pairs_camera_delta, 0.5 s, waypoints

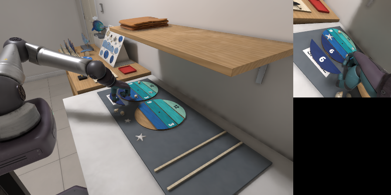R -131 12 875, 5 86 52, 69 -40 60, 17, tips 17 25 106, 17 70 107, 6 43 74, -10 40 66, -22 39 60. Base. Camera 492, -4 -86 -52

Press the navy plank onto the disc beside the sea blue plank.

position x=-2 y=+18 z=+13 rotation rx=+0.1 ry=+0.1 rz=+0.4 grip=+1 thumb thumb_x=+0 thumb_y=+0 thumb_z=+0 index index_x=+0 index_y=+0 index_z=+1 middle middle_x=+0 middle_y=+0 middle_z=+0 ring ring_x=-1 ring_y=+0 ring_z=+0 little little_x=+0 little_y=+0 little_z=+0
